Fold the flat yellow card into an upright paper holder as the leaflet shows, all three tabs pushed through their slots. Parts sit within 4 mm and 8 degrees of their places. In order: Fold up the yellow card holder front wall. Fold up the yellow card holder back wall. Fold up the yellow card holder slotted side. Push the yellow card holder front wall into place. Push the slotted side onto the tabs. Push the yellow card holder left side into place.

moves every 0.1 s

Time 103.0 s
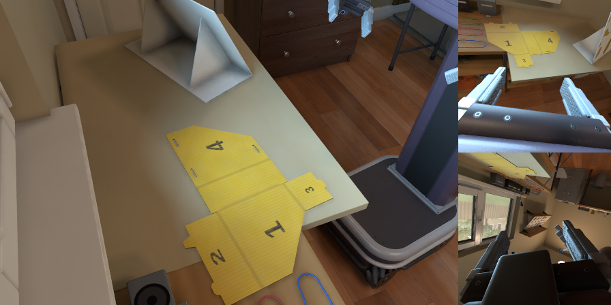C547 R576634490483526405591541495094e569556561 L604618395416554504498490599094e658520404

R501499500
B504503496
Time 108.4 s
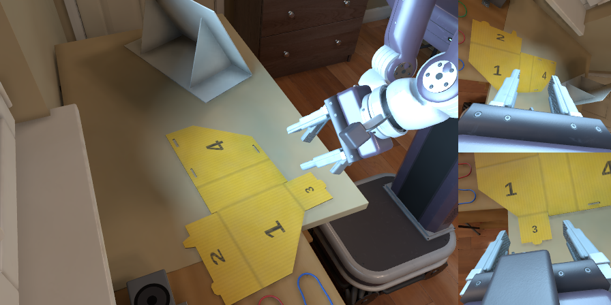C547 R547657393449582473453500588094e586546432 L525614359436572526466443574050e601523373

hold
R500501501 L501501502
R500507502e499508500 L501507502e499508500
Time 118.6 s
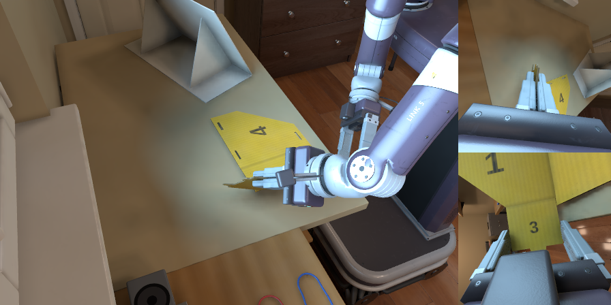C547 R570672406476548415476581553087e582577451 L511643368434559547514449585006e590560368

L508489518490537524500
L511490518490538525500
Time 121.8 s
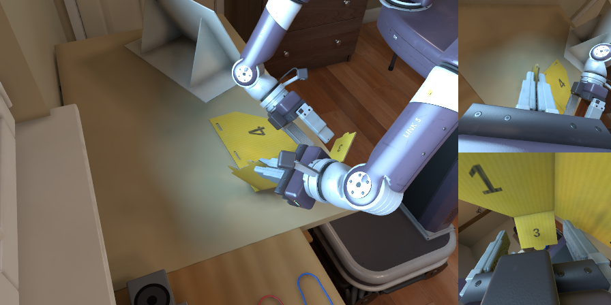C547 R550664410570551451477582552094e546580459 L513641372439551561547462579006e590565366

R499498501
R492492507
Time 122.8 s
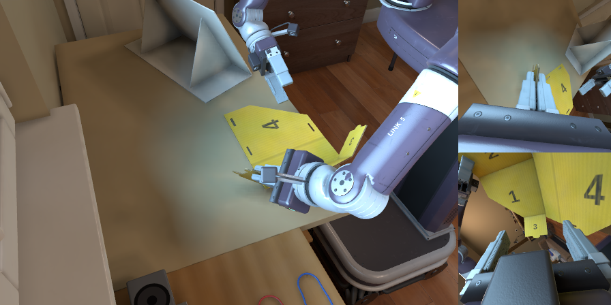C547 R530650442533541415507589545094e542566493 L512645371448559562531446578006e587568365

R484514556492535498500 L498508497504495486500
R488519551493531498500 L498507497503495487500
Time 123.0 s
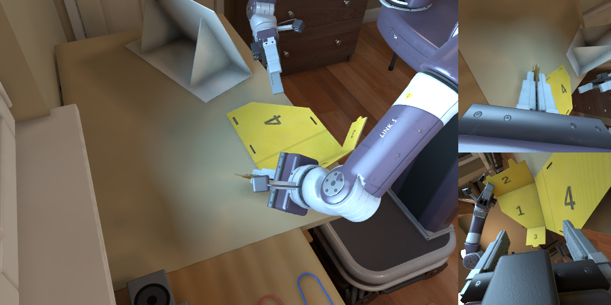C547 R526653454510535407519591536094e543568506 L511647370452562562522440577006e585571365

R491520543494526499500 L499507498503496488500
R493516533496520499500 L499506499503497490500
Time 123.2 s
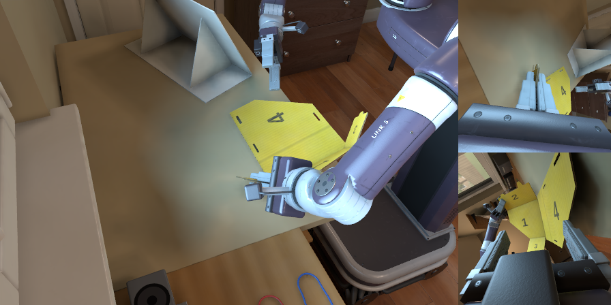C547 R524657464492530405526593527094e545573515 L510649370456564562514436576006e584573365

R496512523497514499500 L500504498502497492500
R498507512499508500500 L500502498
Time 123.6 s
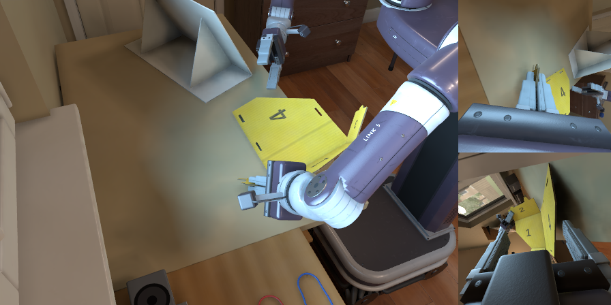C547 R522661470479528406530593521094e546577521 L510650369459566563507434574006e583575365

hold
L501499501500500499500
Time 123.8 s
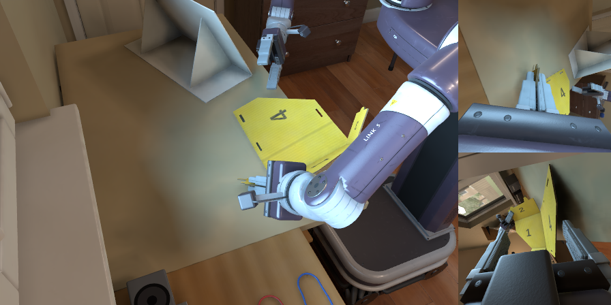C547 R522661470479528406530593521094e546577521 L510650369458566563507434574006e583575365

hold
R501499499
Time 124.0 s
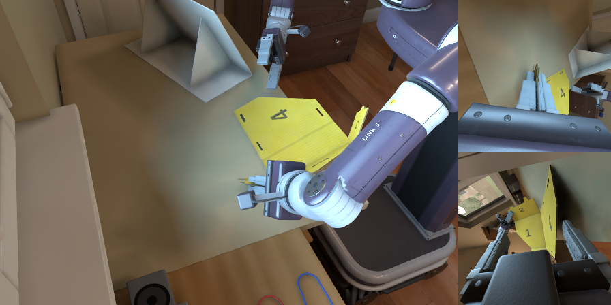C547 R522661470479528406530593521094e546577521 L510650370459566563507433574006e583575365

hold
hold
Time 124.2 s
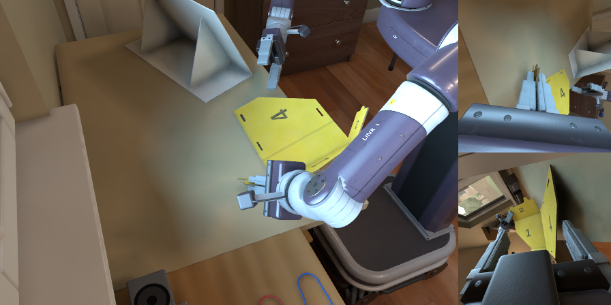C547 R522661470479528406530593521094e546577521 L510650370459566563507433574006e583575365

hold
R505509498500502500460
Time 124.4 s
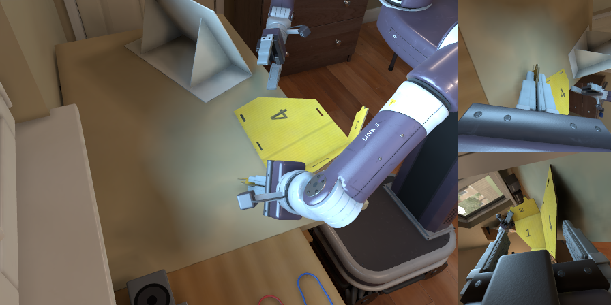C547 R522661470479528406530593521094e546577521 L510650370459566563507433574006e583575365

R508519494500504499460
R507523489500505499460
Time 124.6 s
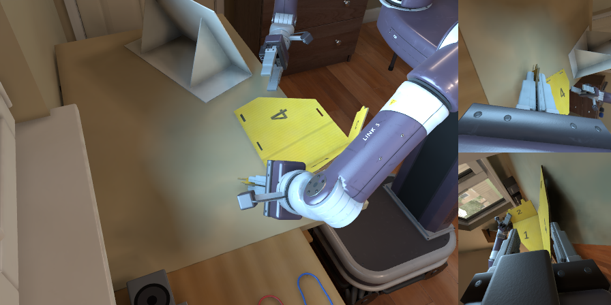C547 R524666468476528407531593520054e546581521 L510650370459566563507433574006e583575365

R504522484501505499485
R500517479
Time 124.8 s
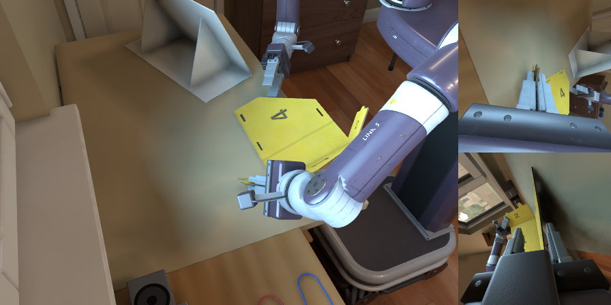C547 R525671464473529408533592520041e545585518 L510650370459566563507433574006e583575365

R496511475
R494507475
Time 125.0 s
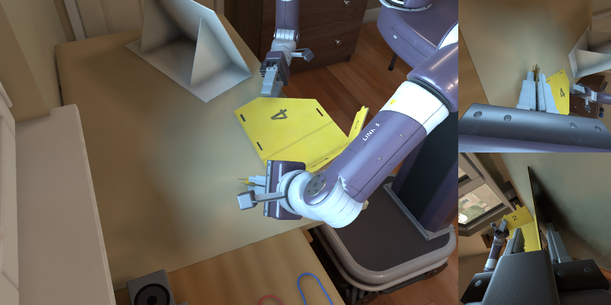C547 R523673459473529408533592520041e544588513 L510650370459566563507433574006e583575365

R495505479
R497503488 L502499500
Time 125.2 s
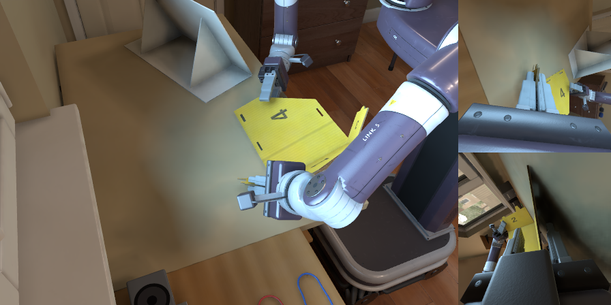C547 R522674455473529408533592520041e542589509 L510650369459566563507433574006e583575365

hold
hold
hold
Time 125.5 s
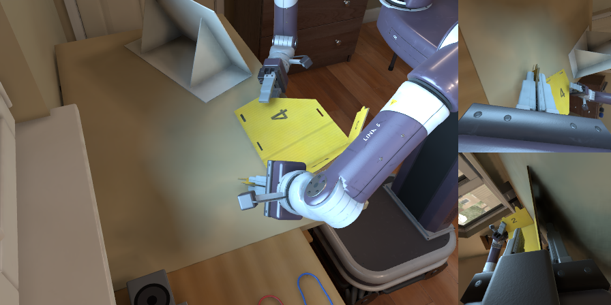C547 R522674454473529408533592520041e542589508 L510650369459566563507433574006e583575365

R501499500
R501499500500500500460
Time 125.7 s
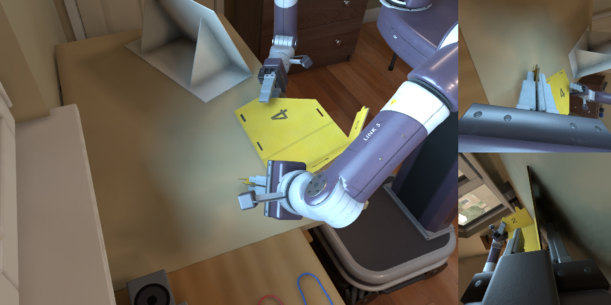C547 R522674454473529408533592520041e542589508 L510650369459566563507433574006e583575365

L501499500
hold
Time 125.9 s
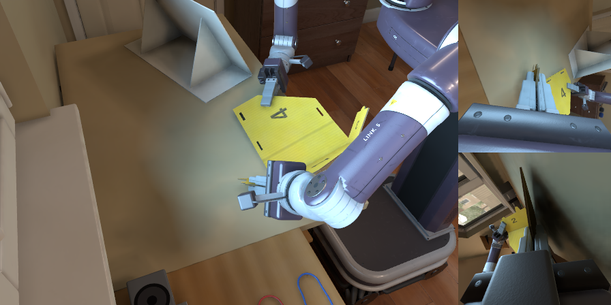C547 R522674454473529408533592520007e542589508 L510650369459566563507433574006e583575365

hold
R500499500500500501500 L501498501499501501500
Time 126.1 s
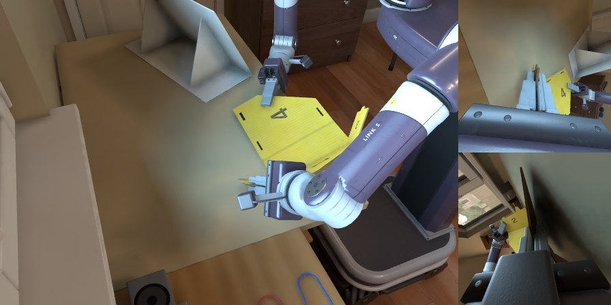C547 R522674454473529408533592519007e542589508 L510650369459566563507433574006e583575365

R497496498503499503500 L500495504497503504500
R494492497506497506500 L499492508495507507500
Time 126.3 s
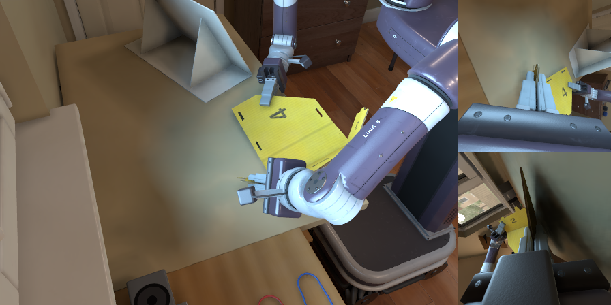C547 R521673454473530409530593522007e542588507 L510649370459566562512436576006e583574365

R492490495508495508500 L499489512493509509500
R491488494509495510500e505480488 L498486514492511510500
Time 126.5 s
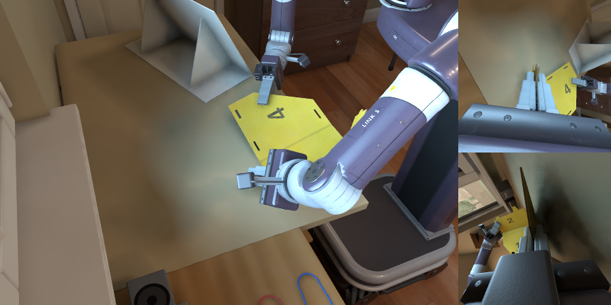C547 R519671453474534410522593529007e542585505 L509647373458567562522441578006e583572367

R491486492511494511500 L498485517491513511500
R490484491512493513500 L499486519490515513500
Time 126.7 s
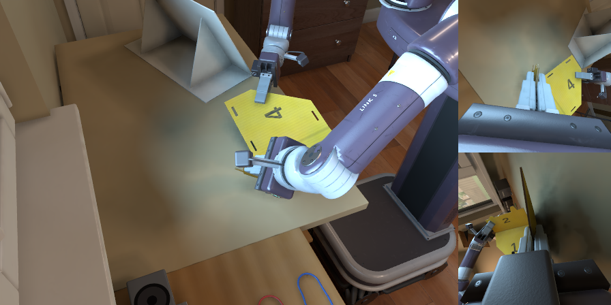C547 R516668451474539411513592537007e544580503 L509644377459568561534450579006e583568370

R491484489514493514500 L500486521489516513500
R493483487514493515500 L501488523488517512500
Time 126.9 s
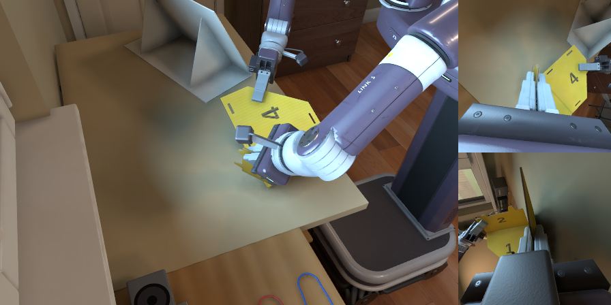C547 R514665448473545415501589546007e545574499 L508641382460570559548461578006e583564373

R495483486515494515500 L502490524487517512500
R497484485515494515500 L503492524487517511500
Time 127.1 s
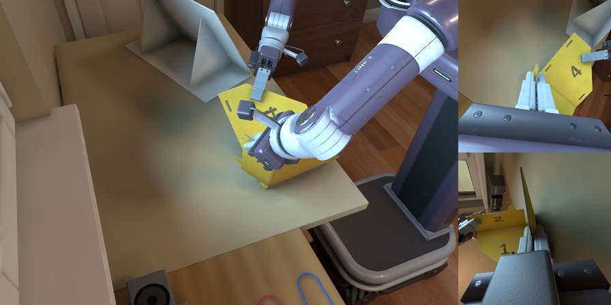C547 R513661445470550419490583555007e548567495 L509639387462573557561474575006e583560377

R499485484515494515500 L503493524487517510500
R501486484515495515500 L504496524487517509500
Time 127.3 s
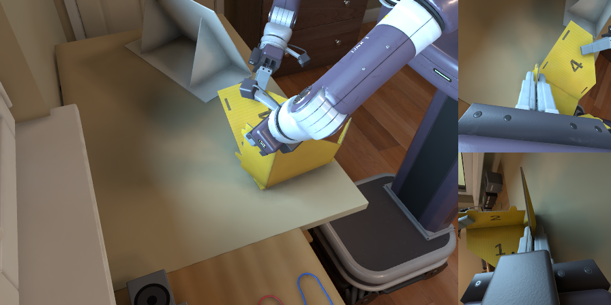C547 R513659443468554422481577561007e551562490 L509639390463576554569483571006e584557381

R502487484514496513500 L503498523488517507500
R504489484513497511500 L503500521489516504500
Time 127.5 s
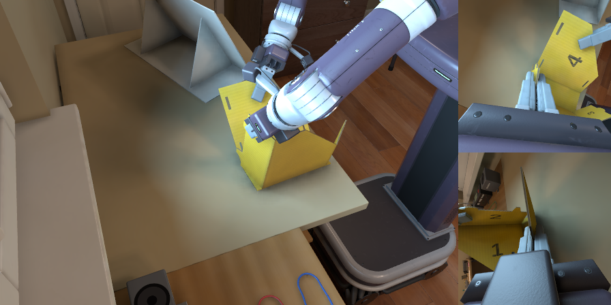C547 R513656438462559429470565570007e556557486 L510638396467580550580495560006e584554385

R505491486513498508500 L501502519491515501500
R506491488512499506500 L500502517492513499500
